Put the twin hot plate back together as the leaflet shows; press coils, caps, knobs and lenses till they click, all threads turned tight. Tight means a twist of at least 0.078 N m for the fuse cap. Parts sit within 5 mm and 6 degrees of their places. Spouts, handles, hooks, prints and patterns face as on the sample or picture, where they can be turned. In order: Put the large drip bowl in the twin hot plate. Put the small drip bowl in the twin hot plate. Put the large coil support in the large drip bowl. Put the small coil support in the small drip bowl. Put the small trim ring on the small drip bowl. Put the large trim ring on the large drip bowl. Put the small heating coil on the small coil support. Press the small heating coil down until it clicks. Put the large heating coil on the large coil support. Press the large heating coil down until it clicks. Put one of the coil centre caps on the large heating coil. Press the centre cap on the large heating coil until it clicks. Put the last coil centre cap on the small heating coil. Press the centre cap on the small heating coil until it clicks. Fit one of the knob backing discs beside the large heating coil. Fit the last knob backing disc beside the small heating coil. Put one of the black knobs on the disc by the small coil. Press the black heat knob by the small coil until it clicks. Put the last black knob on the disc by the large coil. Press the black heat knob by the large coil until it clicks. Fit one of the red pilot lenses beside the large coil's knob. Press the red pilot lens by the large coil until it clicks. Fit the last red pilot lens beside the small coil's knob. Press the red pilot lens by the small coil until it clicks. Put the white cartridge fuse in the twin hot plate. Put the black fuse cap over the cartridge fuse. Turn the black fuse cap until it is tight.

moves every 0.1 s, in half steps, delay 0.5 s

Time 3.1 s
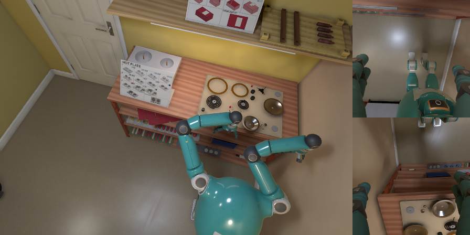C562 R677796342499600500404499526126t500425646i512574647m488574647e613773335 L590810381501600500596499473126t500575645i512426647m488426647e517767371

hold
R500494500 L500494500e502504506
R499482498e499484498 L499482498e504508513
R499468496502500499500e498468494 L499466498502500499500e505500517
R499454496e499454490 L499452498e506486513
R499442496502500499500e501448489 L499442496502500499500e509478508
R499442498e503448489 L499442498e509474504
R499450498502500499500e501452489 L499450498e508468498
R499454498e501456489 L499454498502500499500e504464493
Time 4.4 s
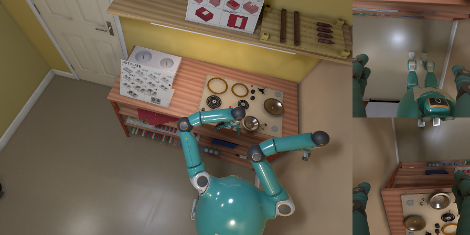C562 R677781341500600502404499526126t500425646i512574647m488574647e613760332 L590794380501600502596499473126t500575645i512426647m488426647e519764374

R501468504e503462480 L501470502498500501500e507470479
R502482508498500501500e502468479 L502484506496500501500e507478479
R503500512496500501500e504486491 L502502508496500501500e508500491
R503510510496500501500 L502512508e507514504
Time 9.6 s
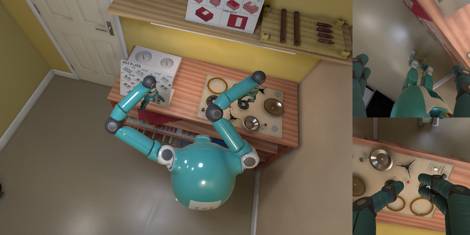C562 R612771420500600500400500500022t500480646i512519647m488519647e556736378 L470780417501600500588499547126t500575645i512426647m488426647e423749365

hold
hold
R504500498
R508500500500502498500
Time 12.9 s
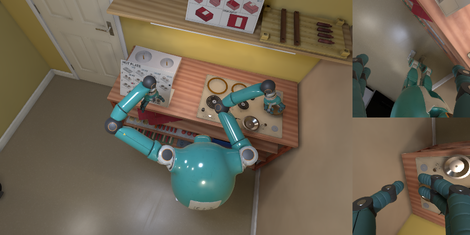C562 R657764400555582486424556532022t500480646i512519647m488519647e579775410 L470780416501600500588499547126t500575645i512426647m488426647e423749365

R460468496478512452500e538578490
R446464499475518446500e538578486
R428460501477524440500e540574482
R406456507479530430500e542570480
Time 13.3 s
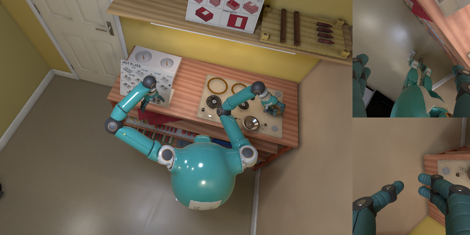C562 R656758396574562476443578525022t500480646i512519647m488519647e586791412 L471780416501600500588499547126t500575645i512426647m488426647e423749365

R382456513483534418500
R358462523483536402500
R342470539479538388500
R353484555473538388500
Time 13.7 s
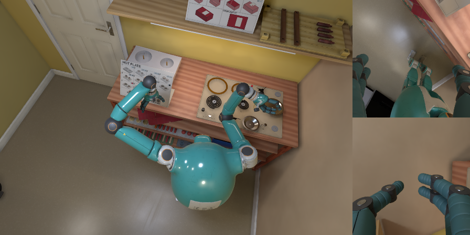C562 R648750394588528462475596513022t500480646i512519647m488519647e594808410 L471780416501600500588499547126t500575645i512426647m488426647e423749365

R389494565471538404500e616514479
R427498567469538422500e620492481
R455500568471540436500e620478479
R473504572473542442500e616468475
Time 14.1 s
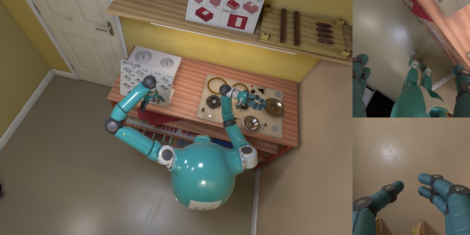C562 R623739397575469442536593498022t500480646i512519647m488519647e604823405 L470780416501600500588499547126t500575645i512426647m488426647e423749365

R483510574473544446500e610462471
R491518578474544448500e606456465
R495528578476544448500e598448461
R491540572481544444500e590438459
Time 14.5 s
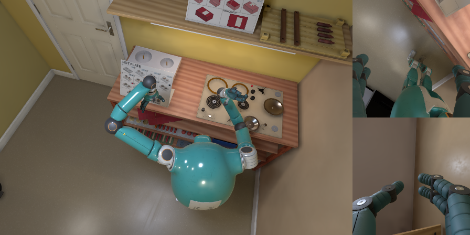C562 R597736409518421442583544466022t500480646i512519647m488519647e627827400 L471780416501600500588499547126t500575645i512426647m488426647e423749365

R477554560487542434500
R458576544497538422500
R448594524507530416500
R452602510513520416500
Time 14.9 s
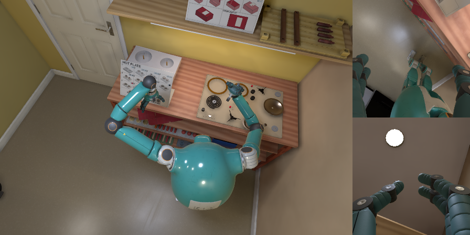C562 R591738426467414462576500435022t500480646i512519647m488519647e651819394 L471780416501600500588499547126t500575645i512426647m488426647e423749365

R464604504517514420500e524424488
R480602504519512426500e516436490
R498600508517512430500e512440490
R516592514517512432500
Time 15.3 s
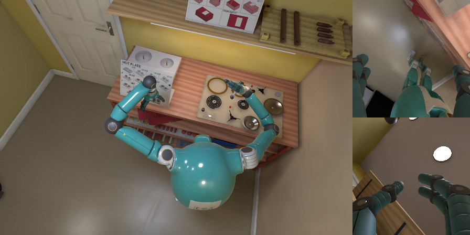C562 R584750440421440486543463417022t500480646i512519647m488519647e668804386 L471780416501600500588499547126t500575645i512426647m488426647e423749365

R532586520517514436500
R548578526519516440500
R564572529519516442500
R576564531517518444500
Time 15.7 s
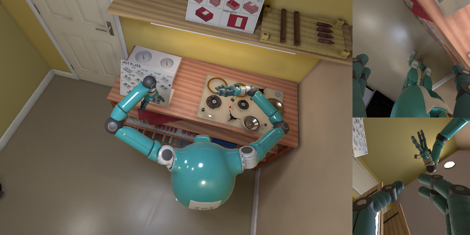C562 R574774442400495494507460409022t500480646i512519647m488519647e674788383 L470780416501600500588499547126t500575645i512426647m488426647e423749365

R586556533517520446500
R594546533520520450500e510460472
R602540529518522452500e510462470
R610536527516522456500e510468468
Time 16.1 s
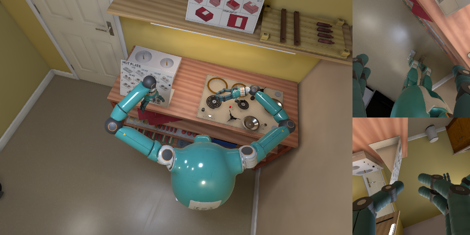C562 R580794446409541508481475405022t500480646i512519647m488519647e676776380 L470780416501600500588499547126t500575645i512426647m488426647e423749365

R614532523516520458500e510476468
R616530517514520460500e512482466
R616532509512522462500e512484466
R616526505512520464500e512486464
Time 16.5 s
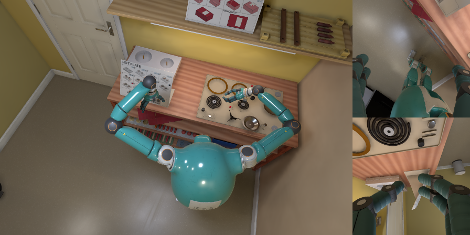C562 R599808454434570527462500407022t500480646i512519647m488519647e678768375 L471780416501600500588499547126t500575645i512426647m488426647e423749365

R612522497510518466500e512490464
R610522491510516468500e510490468
R604524487508514472500e510494468
R598518483506514474500e508498468
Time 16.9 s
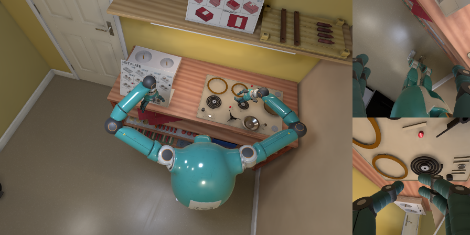C562 R624816460464582544452524416022t500480646i512519647m488519647e680762368 L471780416501600500588499547126t500575645i512426647m488426647e423749365

R592518477506514474500e506496468
R584518475504512476500e508498470
R576514475504510480500e506500472
R570514475504508482500e506502474
